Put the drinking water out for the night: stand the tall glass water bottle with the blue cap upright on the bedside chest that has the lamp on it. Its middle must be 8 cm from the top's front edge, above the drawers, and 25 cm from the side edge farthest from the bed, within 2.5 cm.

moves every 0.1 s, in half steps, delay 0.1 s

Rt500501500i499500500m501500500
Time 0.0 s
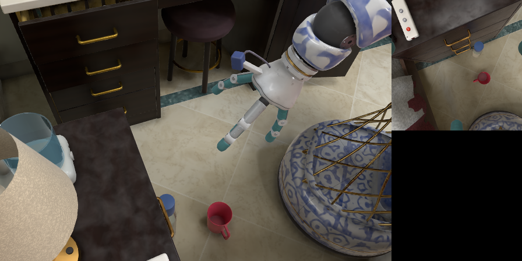C555 R530635348452587488541535584142t500418647i571541647m429541647e619604378

R496506502501494501500t500512500i490494500m510494500
R486516503506486503500
R472530504510474504500t500510499i491495499m509495499
R461540507513464507500t500507499i491495499m509495499
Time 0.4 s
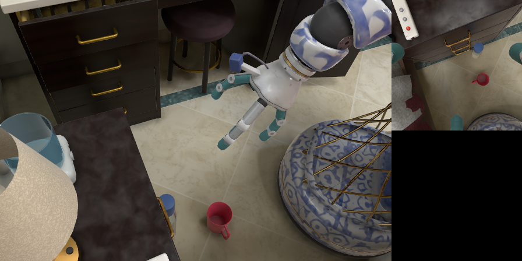C555 R528637348452587487536533587123t500430647i560535647m440535647e617605379

R454548509514458508500t500506500i496498500m504498500
R454550509513454509500t500505500i496497500m504497500
R456552511514452511500t500499501
R458552513514452511500t500502501i488493500m512493500
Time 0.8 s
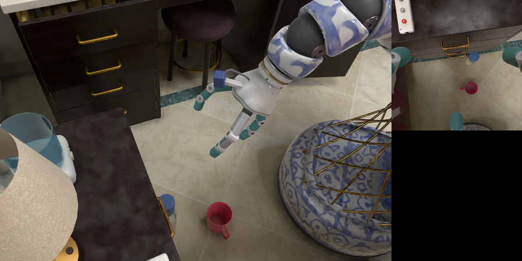C555 R521646349452586483512526596111t500436647i555531647m445531647e612610384

R459550514513452512500t500502500i498499500m502499500
R462550514515454514500i497499500m503499500
R468552517515454514500t500502499i504503500m496503500
R472554518516454515500i503502500m497502500
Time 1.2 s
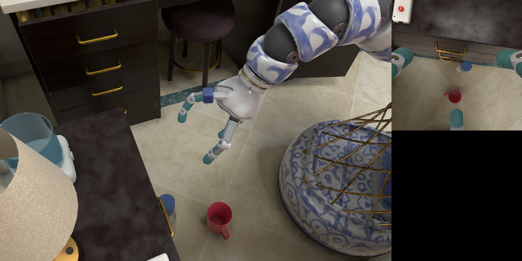C555 R515654351451584477486518597103t500438647i550529647m450529647e607616390

R475554518516454515500
R479554519516454515500
R482552519517454516500
R484550520519456518500
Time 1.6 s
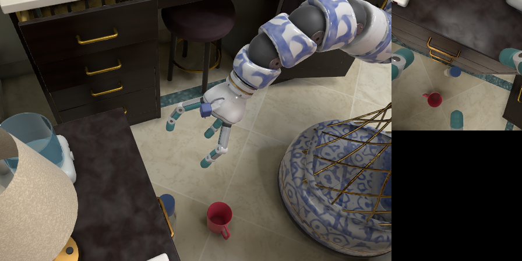C555 R511662354451583472461507592106t500439646i553531647m447531647e606622395

R488550522519456518500
R491552524519456518500
R495554523519456518500
R498552523520458519500
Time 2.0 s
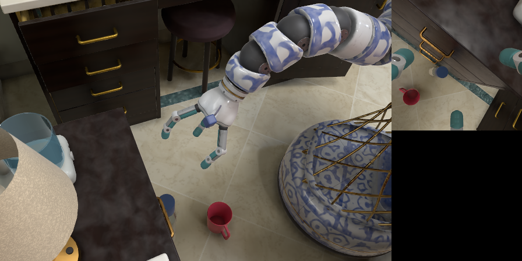C555 R509671358450581469439493579106t500439646i553531647m447531647e606628399

R499550524522458521500
R501550523522458521500
R504552525522458521500
R505554524523460519500
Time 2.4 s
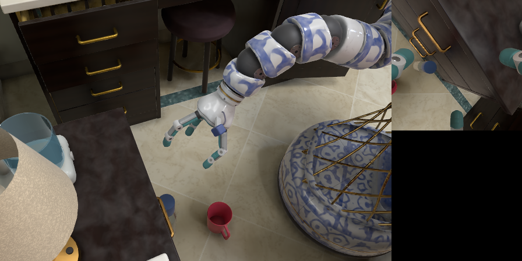C555 R509679361449579467425477562106t500439646i553531647m447531647e607635403

R508554524523460519500
R506552522522460521500
R506552522522460521500
R506552525523460522500
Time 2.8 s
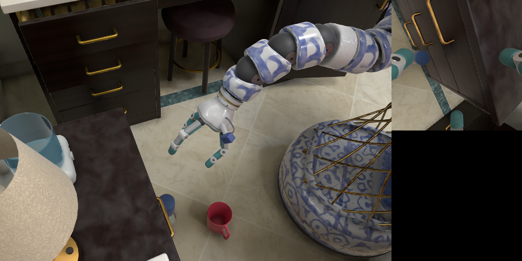C555 R509687365448578465417462540106t500439646i553531647m447531647e610642407

R508554524525460520500
R509554522525460520500
R506554522525460520500
R506554522523460522500
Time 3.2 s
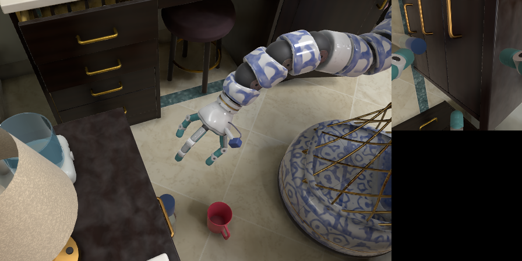C555 R510696369447577464415449515106t500439646i553531647m447531647e611649411

R505554521523460522500
R504556523523460522500
R503554520525460520500
R501554520525460520500
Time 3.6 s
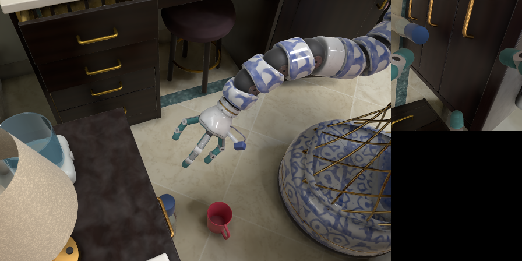C555 R511705372447576462421439490106t500439646i553531647m447531647e612657417

R499554516523460522500
R498554517522460521500
R498552514520462519500
R496546513519466515500
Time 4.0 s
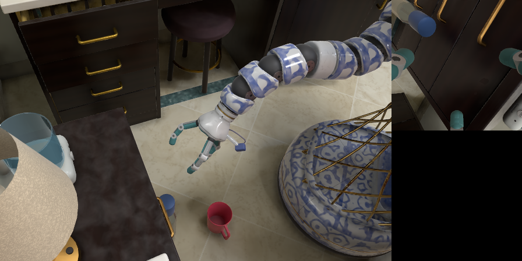C555 R511714375447575460433434465106t500439646i553531647m447531647e612663423

R496532507513476512500
hold
hold
R501500501501498501500
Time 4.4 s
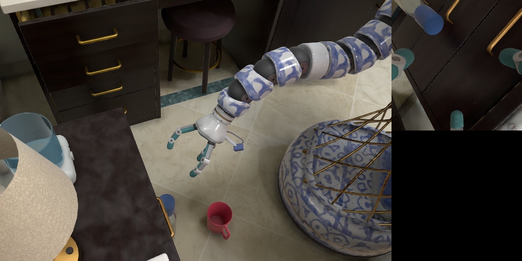C555 R510718376447574459441433455106t500439646i553531647m447531647e610665426

hold
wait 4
R500498497
hold
hold
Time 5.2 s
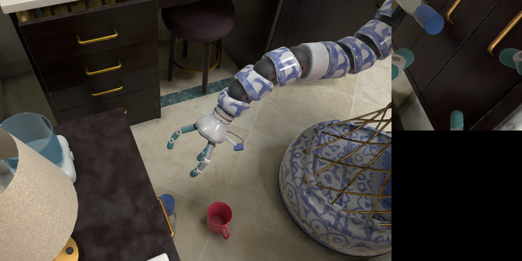C555 R510718376447574459441433454106t500439646i553531647m447531647e610665426

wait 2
R503502500
R503512500e503510494
R501528499e503528494
R500548500e501546496
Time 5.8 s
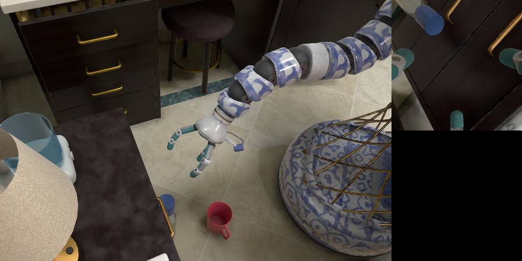C555 R510720375447574459441433454106t500439646i553531647m447531647e611666425

R500562500e500558500
R500568500e500562503
R501566499e500560503
R503560500e501558501
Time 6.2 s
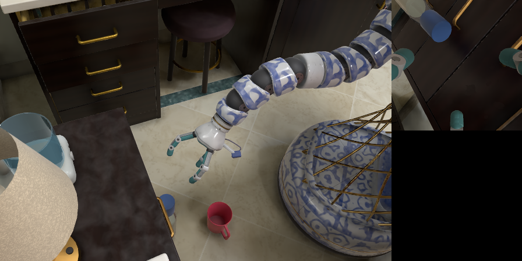C555 R510730376447574459441433455106t500439646i553531647m447531647e610676426

R503556500e501556499
R503558500e500558500
R500556500e500556500
R500554500e500556500
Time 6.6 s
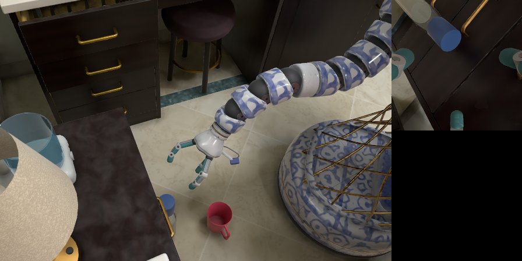C555 R510739376447574459441433454106t500439646i553531647m447531647e611685426

R500554500e500556500
R501554499e500556500
R501550499e501554499
R501536499e501546499
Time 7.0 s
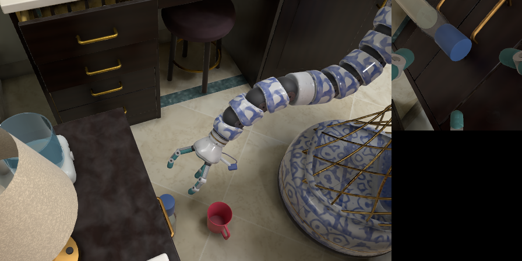C555 R510748375447574459441433454106t500439646i553531647m447531647e611694426

Re501528499
R500506500
hold
hold
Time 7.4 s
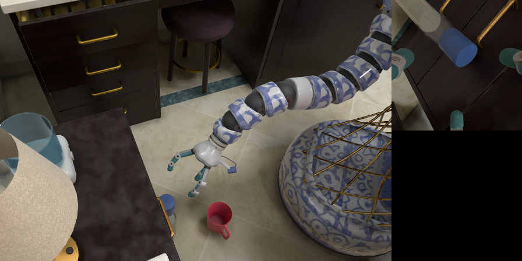C555 R510750375447574459441433454106t500439646i553531647m447531647e611697425

R493508493
R484520485
R471538473
R459554462
R452564455500498500500
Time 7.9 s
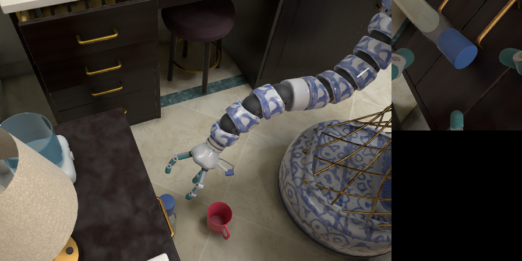C555 R507754373447574459441433454106t500439646i553531647m447531647e605697425

R452572455
R456568462
R468566470e431490498
R475550480
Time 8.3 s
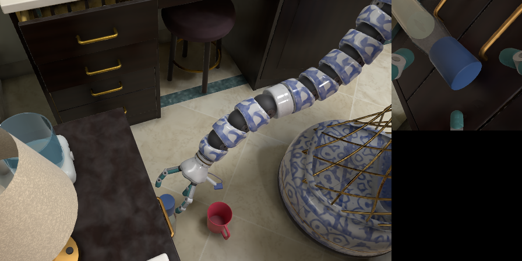C555 R499765366447574459442433454106t500439646i553531647m447531647e592694424

R483538486
R488520492
hold
R500504500
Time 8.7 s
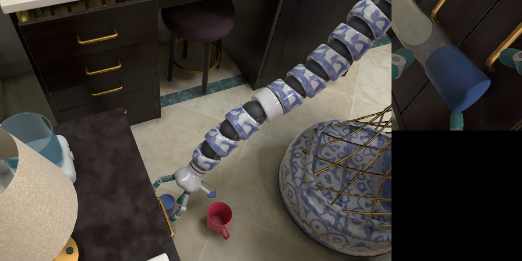C555 R497771364448574458442433454106t500439646i553531647m447531647e586693424

hold
hold
Rt500513500i490494500m510494500
hold
Rt500511500i490494500m510494500
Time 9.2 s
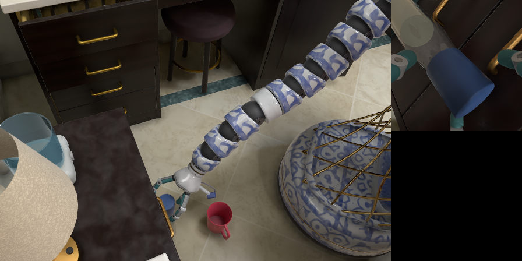C555 R497772364448574458442433454089t500449646i546527647m454527647e586693424

Ri490494500m510494500
Rt500502500i490494500m510494500
Rt500507500i490494500m510494500
Rt500511500i489494500m511494500
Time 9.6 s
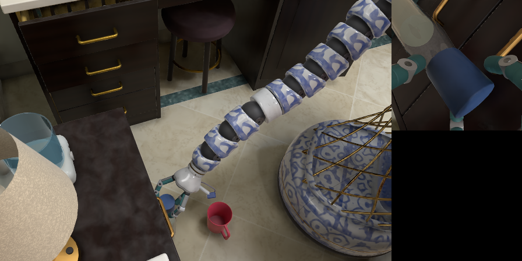C555 R497772364448574458442433454068t500454646i535520647m465520647e586693424

Rt500512500i490495500m510495500
Rt500512500i500500499m500500499
Rt500503499i492496497m508496497
Rt500511496i480489492m520488492
Rt500519492i470483486m531482486
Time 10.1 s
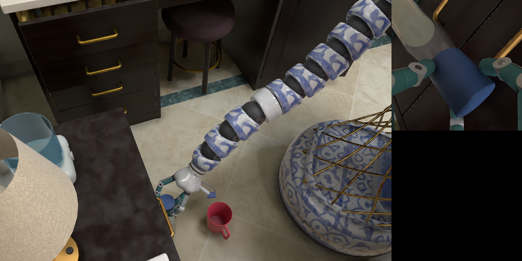C555 R497772364448574458442433454058t500463647i531518647m467519647e586693424

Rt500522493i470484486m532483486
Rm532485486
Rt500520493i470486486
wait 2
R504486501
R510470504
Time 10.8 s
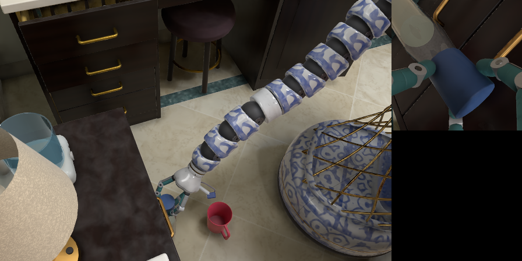C555 R497772364448575459441434454054t500465646i530516646m468517646e586693424

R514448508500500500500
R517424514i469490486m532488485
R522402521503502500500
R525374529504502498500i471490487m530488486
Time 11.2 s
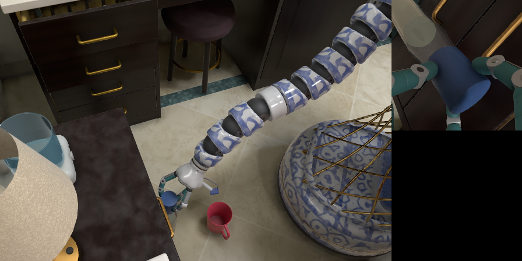C555 R499763365449576459440435453048t500470644i529510646m467513646e593694424

R525356532503502497500t500513496m532488486e549474489
R525348535503502497500e541464486
R521346533503504497500i471495487m534492485e528454482
R521346530i471497487
